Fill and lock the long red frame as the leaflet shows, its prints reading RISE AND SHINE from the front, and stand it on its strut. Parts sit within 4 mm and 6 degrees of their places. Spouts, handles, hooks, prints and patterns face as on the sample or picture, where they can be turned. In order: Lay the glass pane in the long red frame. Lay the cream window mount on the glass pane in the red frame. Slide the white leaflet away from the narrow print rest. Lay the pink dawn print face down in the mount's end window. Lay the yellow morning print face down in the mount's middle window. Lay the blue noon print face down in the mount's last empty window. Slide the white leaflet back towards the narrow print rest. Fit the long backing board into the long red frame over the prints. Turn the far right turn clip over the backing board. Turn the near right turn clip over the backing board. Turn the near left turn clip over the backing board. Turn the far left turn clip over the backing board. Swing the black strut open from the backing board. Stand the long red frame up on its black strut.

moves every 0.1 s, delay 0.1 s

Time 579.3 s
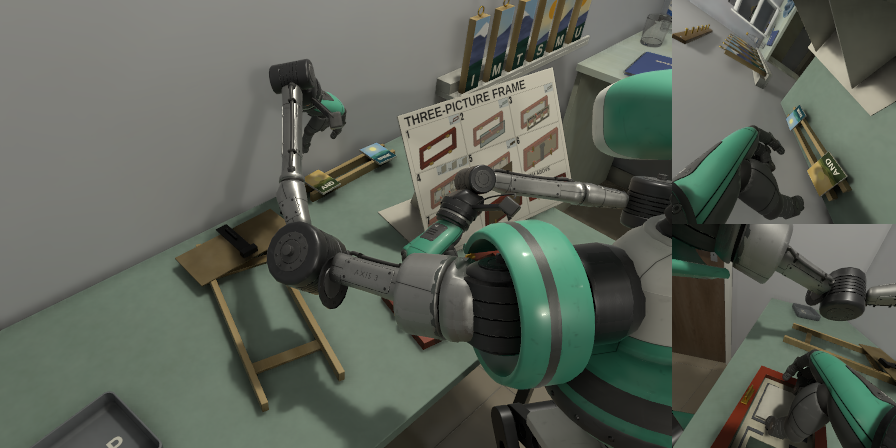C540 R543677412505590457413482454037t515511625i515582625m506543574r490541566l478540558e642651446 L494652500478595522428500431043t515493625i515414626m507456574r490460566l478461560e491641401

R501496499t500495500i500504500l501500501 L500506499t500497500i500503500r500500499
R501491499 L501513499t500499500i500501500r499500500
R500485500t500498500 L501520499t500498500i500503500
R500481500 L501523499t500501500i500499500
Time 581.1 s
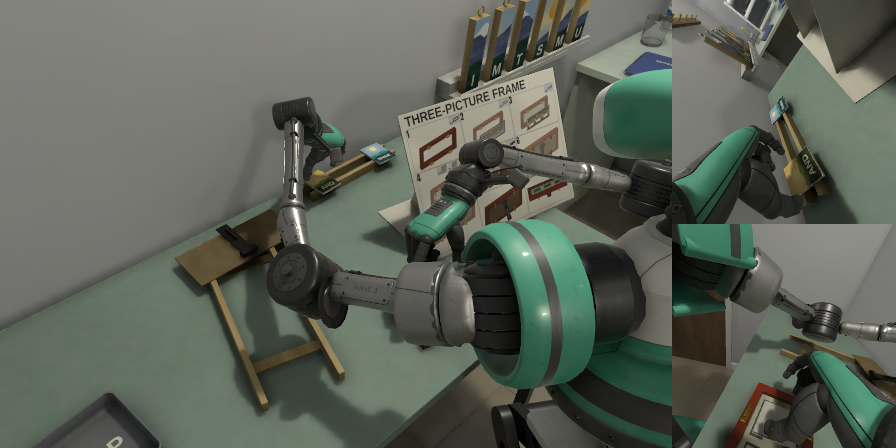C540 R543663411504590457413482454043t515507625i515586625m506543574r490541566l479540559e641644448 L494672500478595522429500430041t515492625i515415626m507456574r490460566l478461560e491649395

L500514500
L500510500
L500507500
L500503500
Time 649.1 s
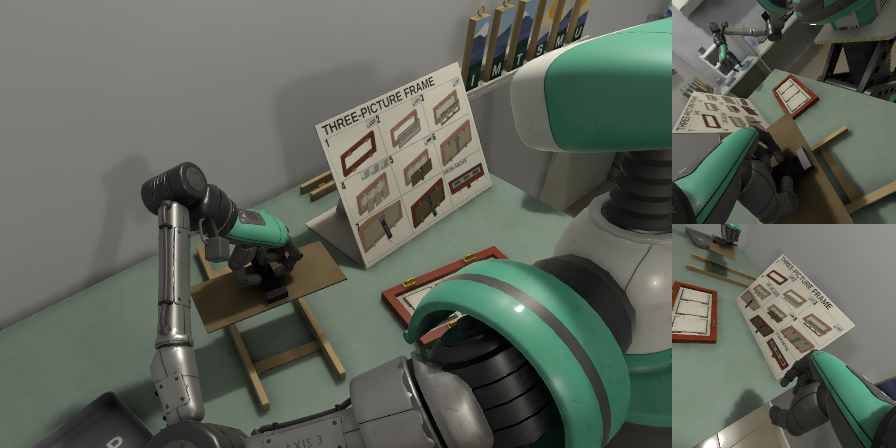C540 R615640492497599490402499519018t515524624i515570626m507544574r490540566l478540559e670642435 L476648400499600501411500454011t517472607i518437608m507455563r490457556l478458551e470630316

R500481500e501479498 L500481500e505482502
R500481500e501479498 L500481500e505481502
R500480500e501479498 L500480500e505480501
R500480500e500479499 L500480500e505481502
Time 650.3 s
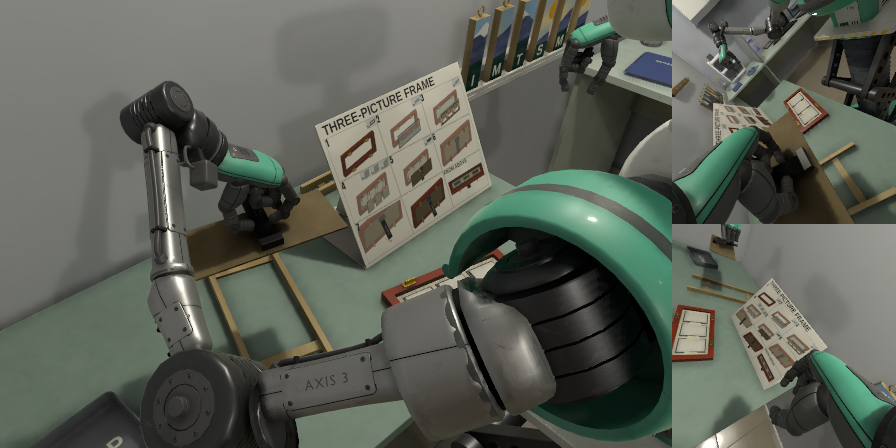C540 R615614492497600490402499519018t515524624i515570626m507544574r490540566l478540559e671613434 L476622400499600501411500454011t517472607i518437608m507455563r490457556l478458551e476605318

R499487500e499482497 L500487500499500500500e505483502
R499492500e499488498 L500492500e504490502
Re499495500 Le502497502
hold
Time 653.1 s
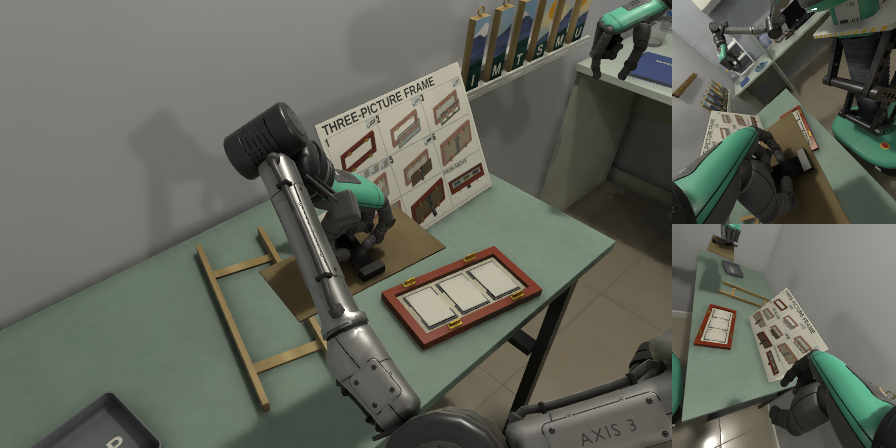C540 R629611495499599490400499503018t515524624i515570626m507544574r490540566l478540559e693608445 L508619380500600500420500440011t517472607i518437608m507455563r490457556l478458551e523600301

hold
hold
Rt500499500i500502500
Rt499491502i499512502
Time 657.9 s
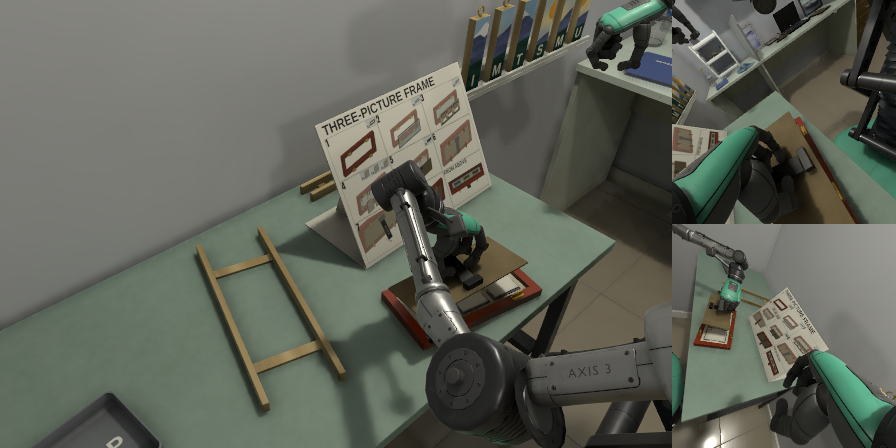C540 R628611495499599490400500503010t517528606i518562608m506544574r490540566l478540559e693608445 L556666420510599487415502447011t518472607i519437608m507455563r490457556l478458551e542619335

Ri500501500m500500501 L508507506
Rt501504501i500502501r500500501l500500501
Rt500501499i500499499m500499500
Rt500501500i500500501m499500500
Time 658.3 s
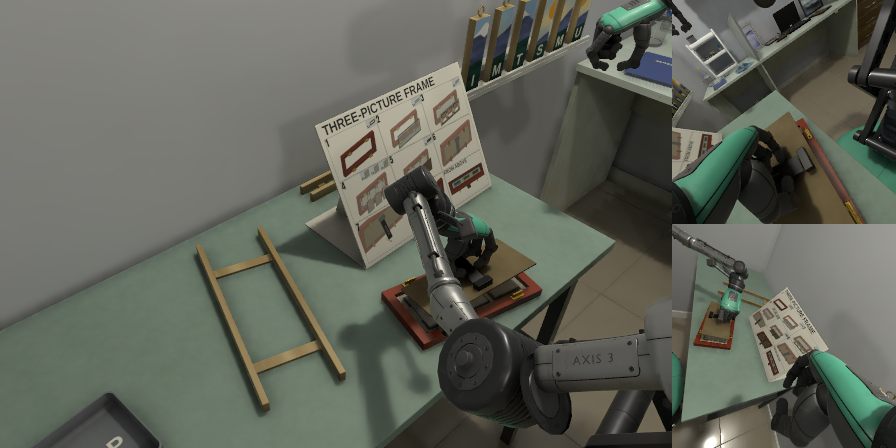C540 R628611495499599490400500503006t517531607i518562608m506544574r490541566l478539559e693608445 L559669422510599487415502448011t518472607i519437608m507455563r490457556l478458551e543620336

Rm499500500 L500500500
Ri500501500m500500501 L499506500499502500500
L498511500497504500500
L499513500497504500500
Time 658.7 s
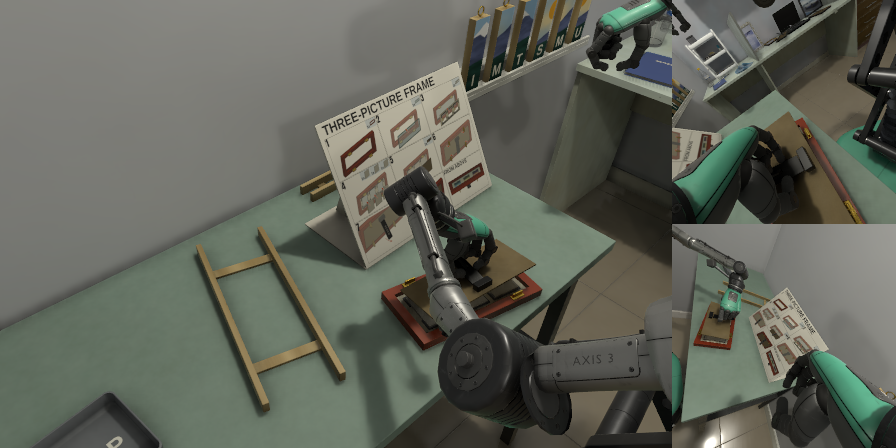C540 R628611495499599490400500503005t517532606i518561608m506543574r490541566l479539560e693608445 L559671422510598486414502449011t518472607i519437608m507455563r490457556l478458551e544619339

L499512500498503501500
L499509500
L498505500
L498503499
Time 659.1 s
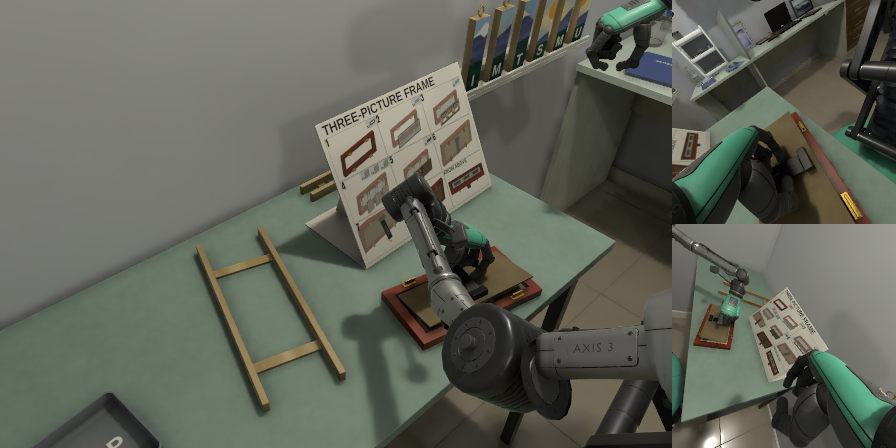C540 R628611495499599490400500503005t517532606i518562607m506543575r490541566l479539560e693608445 L558676422509598483412500453011t518472607i519437608m507455563r490457556l478458551e545619341

L498501500
L498501500500500501500
L499501501500500502500
L499501502501500502500
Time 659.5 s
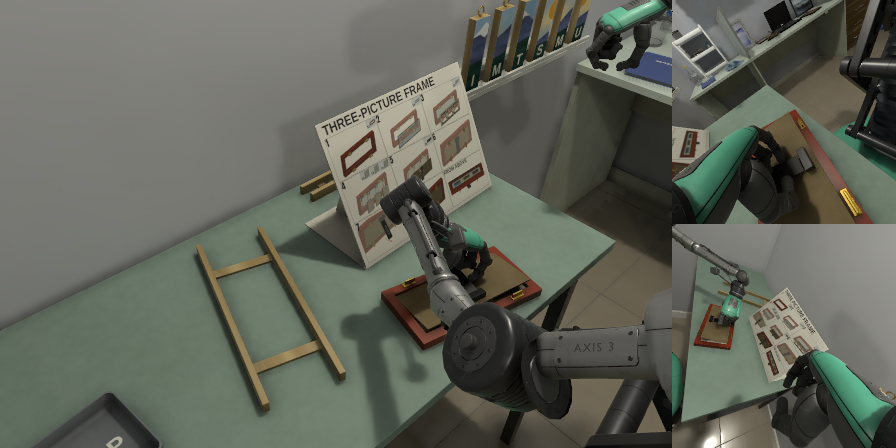C540 R628611495499599490400500503005t517532606i518562607m506543575r490541566l479539560e693608445 L558677422508598483412499453011t518472607i519437608m507455563r490457556l478458551e545619341

L499501502502500502500
L499502501504500502500
L500502500506500503500
L501502500507500504500
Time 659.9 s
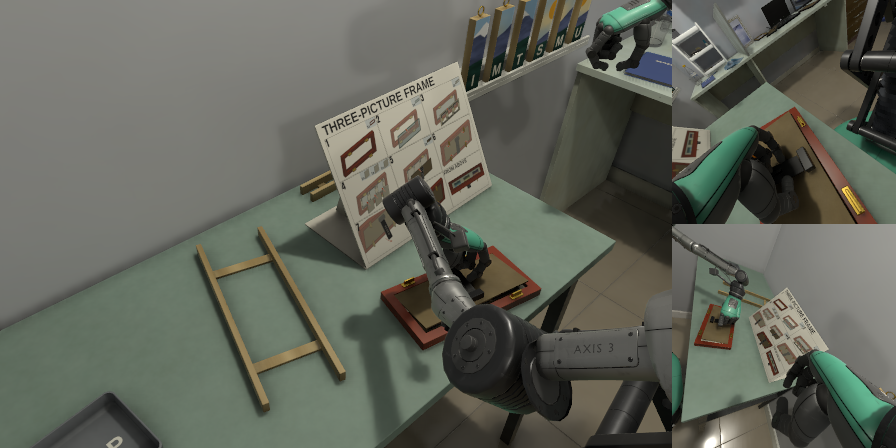C540 R628611495499599490400500503005t517532606i518562607m506543575r490541566l479539560e693608445 L557678423505599487412498453011t518472607i519437608m507455563r490457556l478458551e545620339

L501503499507500504500t498497497
L501502498506500503500
L501501498505500503500t499498499i501506497
Lt500499499i500502499
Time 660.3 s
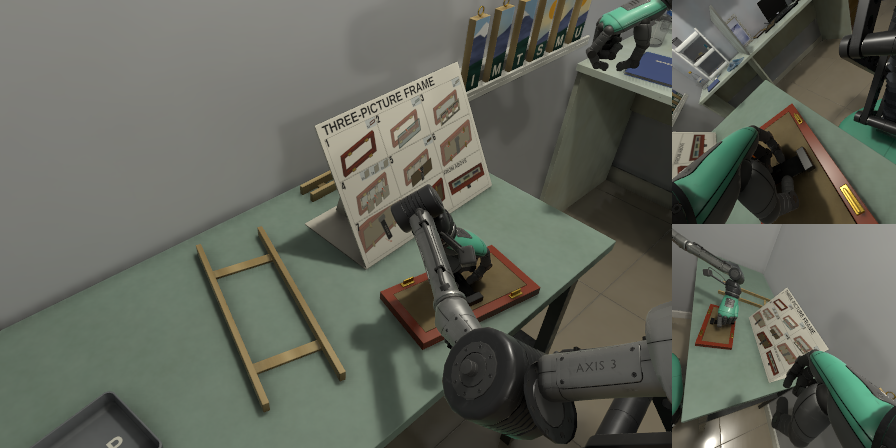C540 R628611495499599490400500503005t517532606i518562607m506543575r490541566l479539560e693608445 L557679423499600497412498452011t518472607i518437608m507455563r490457556l478458551e544622333

Lt500501500i500499500
Lt500502500
Lt500503500i500498500
Lt500503500i500497500
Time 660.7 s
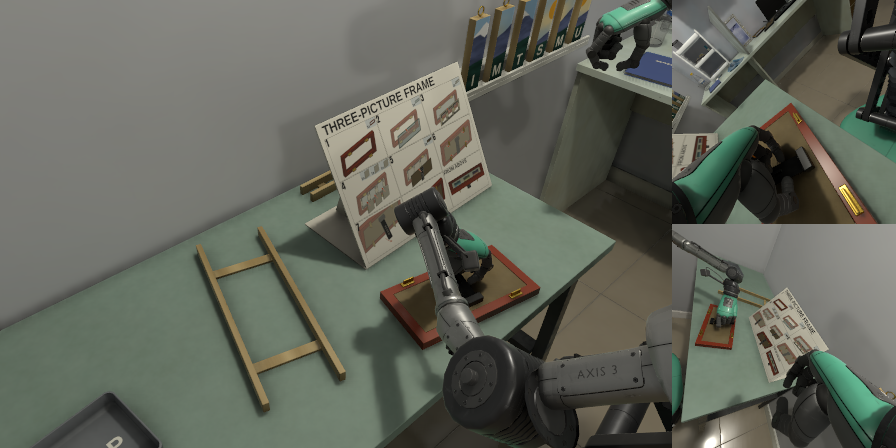C540 R628611495499599490400500503005t517532606i518562607m506543575r490541566l479539560e693608445 L557679423498600498412497452014t518474607i518436608m507455563r490457556l478458551e544623333

Lt499505500i499493500m500500502r500501501l500501501
Li499492500m500501505r500501502l501502503
Li499495500m500500506r500502506l500502505
Lt499501499m500500506r500501504
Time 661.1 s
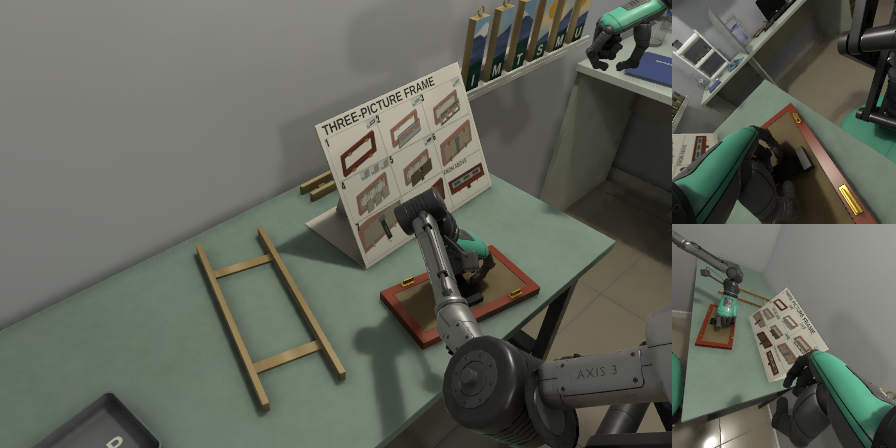C540 R628611495499599490400500503005t517532606i518562607m506543575r490541566l479539560e693608445 L557679423498600498412497452022t517479607i517428608m507456567r490459559l479460554e544623333

Lm500500506
Li499500500m500501505r500502503l501500502
Lr500502503
Lr500501503l501500502
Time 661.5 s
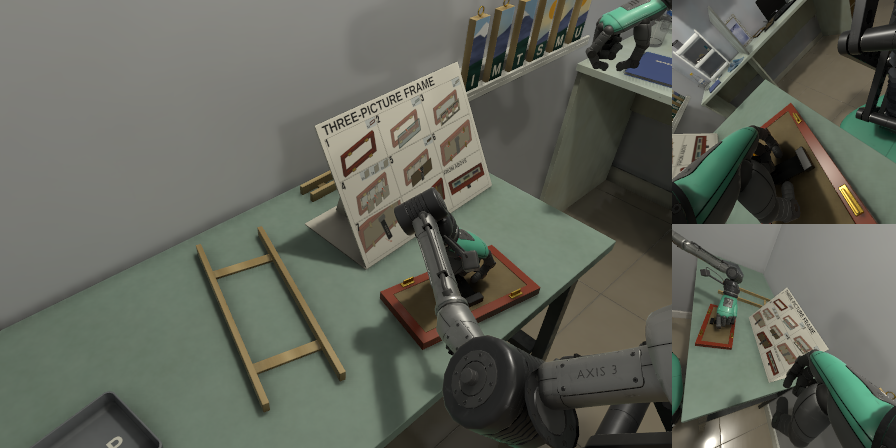C540 R628611495499599490400500503005t517532606i518562607m506543575r490541566l479539560e693608445 L557679423498600498412497452022t516479606i517428608m507457574r490461563l479461557e544623333

Ll500500502
R499501499 L500499500r500499501
R493506494500503500500 L500494500r500499501
R486513488500507500500 L500487500r500499501
R476522480501511499500 L499479499
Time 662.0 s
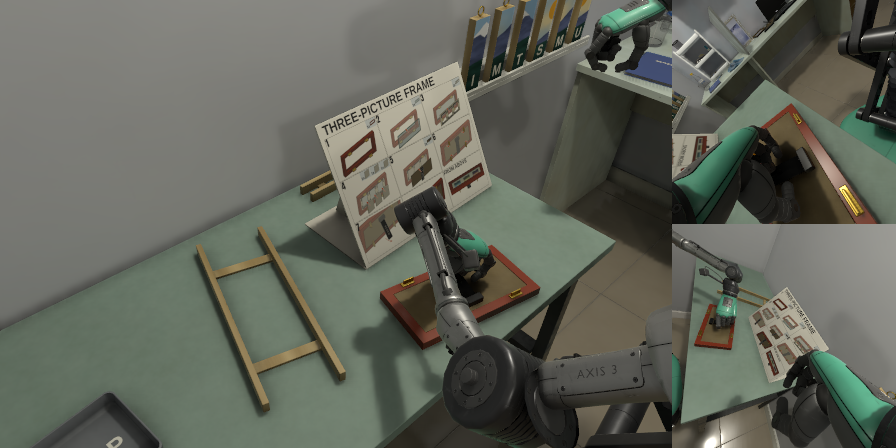C540 R626613493499599490400500506005t517532606i518562607m506543575r490541566l479539560e693611443 L558677423498600498412497452022t516479606i517428608m507457574r490460565l478461559e544622333

R468530474501515499500 L496472498
R464534470501517499500 L486467495500498500500e486490494
R463535469502518499500 L475465493500497499500
R462534469502518499500 L464464489500496499500
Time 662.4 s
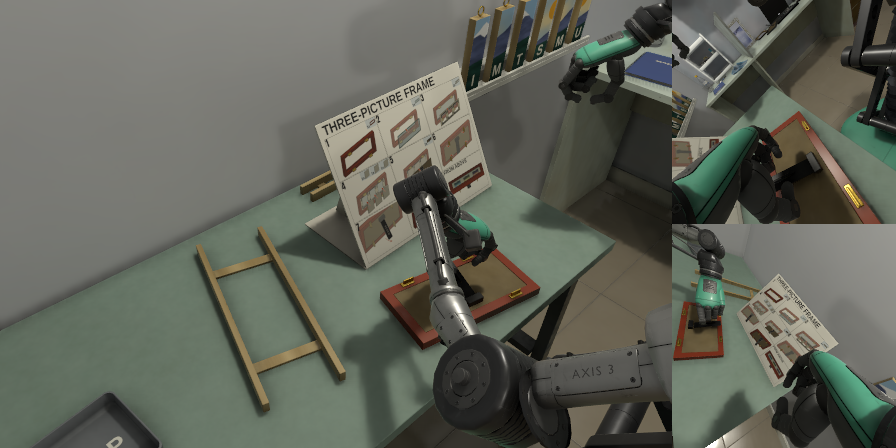C540 R612626482499600492404501528005t517532606i518562607m506543575r490541566l479539560e693620434 L553664421498600499413497451022t516479606i517428608m507457574r490460566l478461559e538618330

R461534469501517499500 L458464487501496499500
R462535469501517499500e486519483 L455463486501495500500
R462535469502518500500 L454464486500495500500
R462535469502518499500 L454464486500495499500
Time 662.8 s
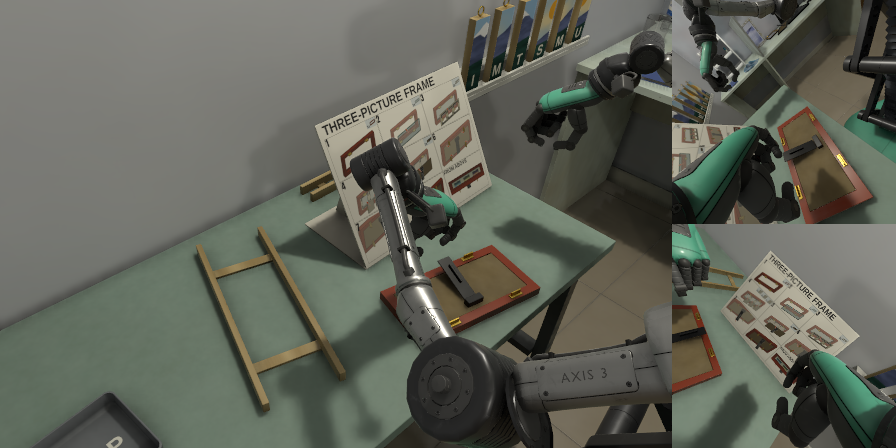C540 R596642468499600494415502552005t517532606i518562607m506543575r490541566l479539560e687628427 L535648416499600500417499445022t516479606i517428608m507457574r490460566l478461559e531612325

R462535469502517499500 L454464486500495499500
R462535470502517499500 L455464486500495500500
R462535470502518499500 L458466487500495500500
R463535470502517499500 L467474490500496500500
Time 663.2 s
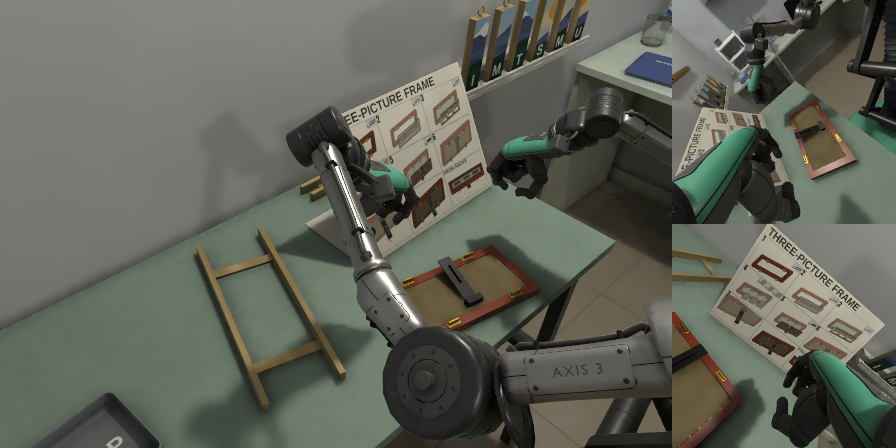C540 R579658455499600497432501573005t517532606i518562607m506543575r490541566l479539560e672636417 L515633410500600500421500439022t516479606i517428608m507457574r490460566l478461559e525603324

R466533471502516499500 L478482493500498500500
R474525478502513499500 L489491497
R482516485501509500500e481503491 L497497499
R491508493e492500500
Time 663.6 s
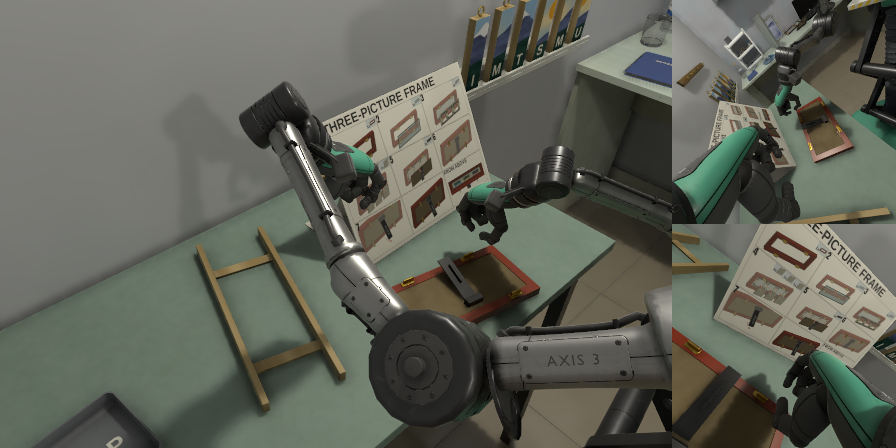C540 R566670444500600500449500586005t517532606i518562607m506543575r490541566l479539560e660640409 L506626407500600501423501436022t516479606i517428608m507457574r490460566l478461559e523600325

R498503498500501500500
hold
hold
hold
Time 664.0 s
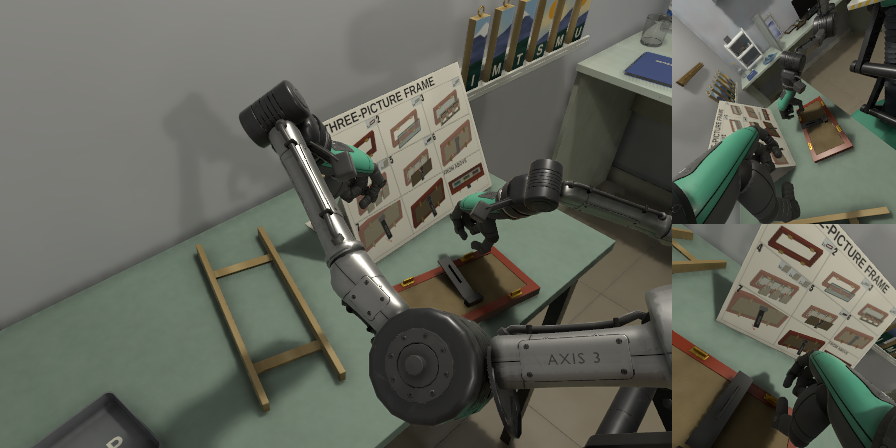C540 R564672443500600500451500587005t517532606i518562607m506543575r490541566l479539560e659640409 L507626407500600500423500436022t516479606i517428608m507457574r490460566l478461559e523600325

hold
R501500501
hold
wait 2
R501506501
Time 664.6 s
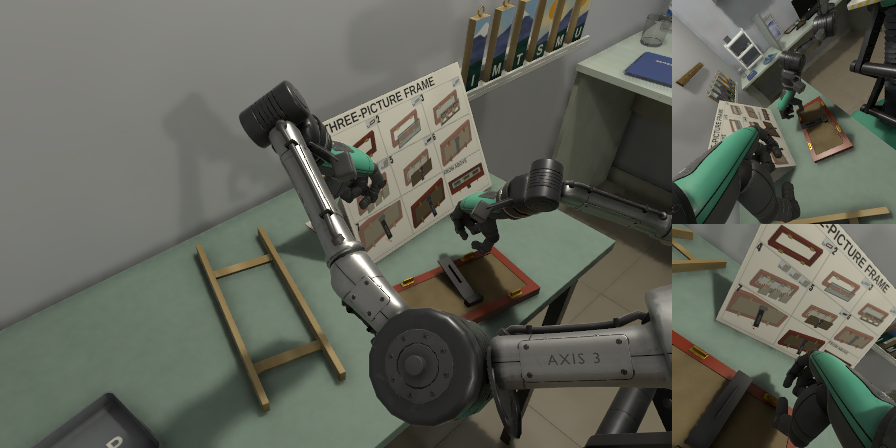C540 R564672443500600500451500587005t517532606i518562607m506543575r490541566l479539560e659640409 L507626408500600500423500436022t516479606i517428608m507457574r490460566l478461559e523600325

R501513501
R501516501
R501515501
R501512500
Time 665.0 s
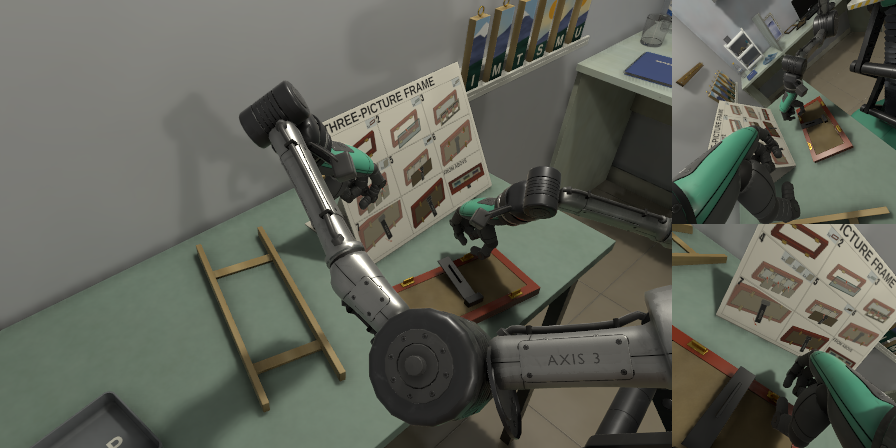C540 R565677443500600500451500587005t517532606i518562607m506543575r490541566l479539560e661640409 L507626408500600500423500436022t516479606i517428608m507457574r490460566l478461559e523600325

R500508500t500503500i500498501
R500504500t500505500i500496501
R500501500i500495500
Ri500494500
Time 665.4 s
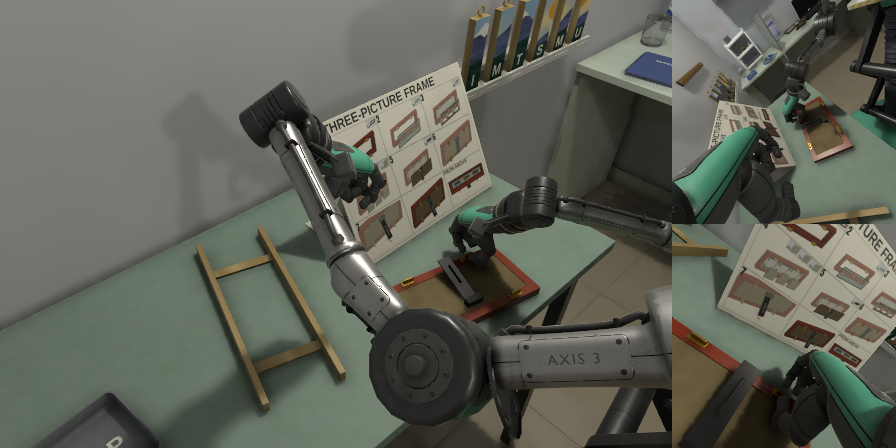C540 R565680444500600500451500587001t517535606i518559608m506543575r490541566l479539560e661640408 L507626408500600500423500436022t516479606i517428608m507457574r490460566l478461559e523600325

R500500500t501497500i501494500
Ri501495500
R500500500500500499500t500500499i500498498m500500499
Rt500508496i501493495m500500498r500500498l500500498
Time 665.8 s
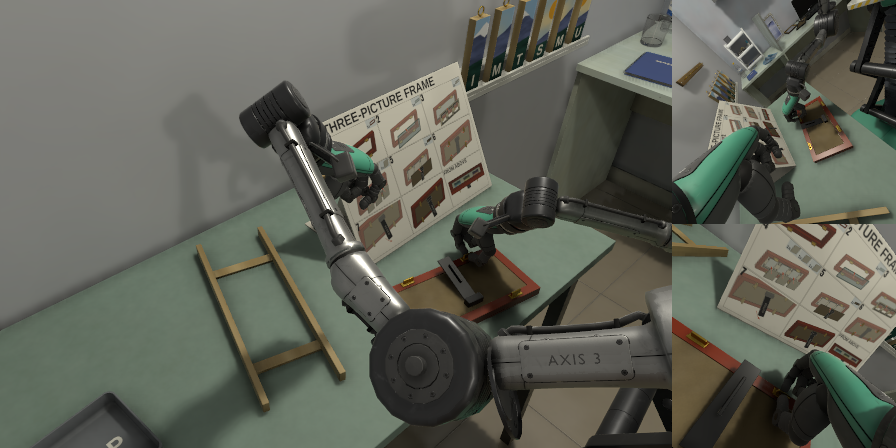C540 R565680444500600500451500587000t518534606i519554609m506543575r490541566l479539560e661640408 L507626408500600500423500436022t516479606i517428608m507457574r490460566l478461559e523600325

Rt501515493i502488491m500500497r500500497
Rt502514493m500500497l501500497
R500500500500499500500t502514492i503488492m500500497r500500497
R500500500500494500500t502514492i502486491m500500497r500500497l501501498
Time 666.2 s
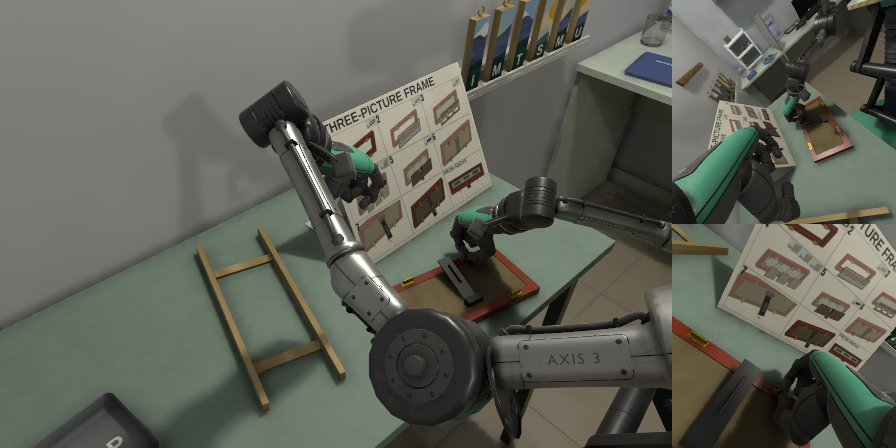C540 R565680443501600500451500587000t518538605i520552607m506543571r490540563l479539557e661640408 L507626408500600500423500436022t516479606i517428608m507457574r490460566l478461559e523600325

R500501500500487500500t501515492m500500497r500500497l500500498
R500502499500478500500t502516491i503485490m500500497r500500497l500500498
R501503499500471501500
R501503499500467501500t502516490i503485489m500500497r500501497l500501498e521487534
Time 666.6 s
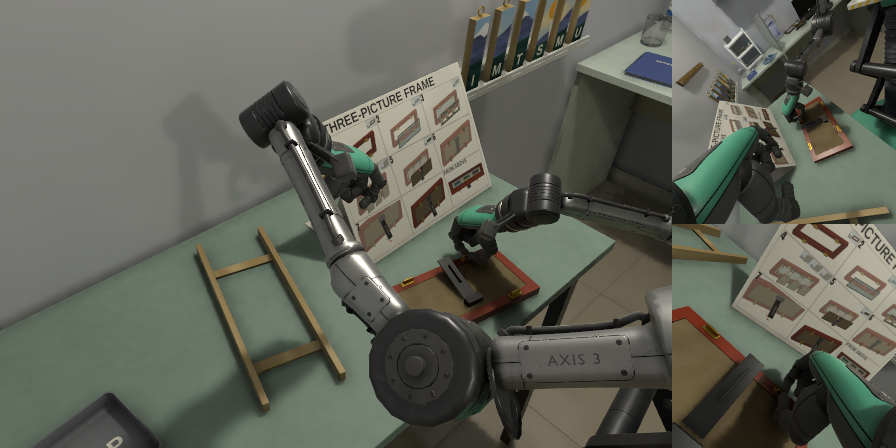C540 R565680443501600500431500572000t518538606i519552607m506543567r490540560l479540554e667638415 L507626407500600501423500436022t516479606i517428608m507457574r490460566l478461559e523600325

R501503499500465500500
R501503499500465500500
R501502499500465500500m500501498r499501498l500501498
R502502499500465500500
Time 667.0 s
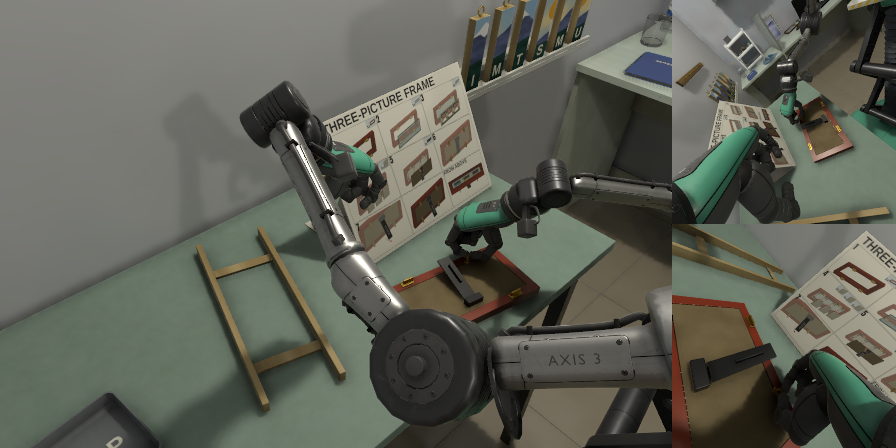C540 R565680443500600501404500529000t518538606i519552607m506543565r490541557l479541553e672630431 L507626408500600501423500436022t516479606i517428608m507457574r490460566l478461559e523600325

R502502499500465500500
R502502500500465500500
R502502500500465500500
R502502500500466500500
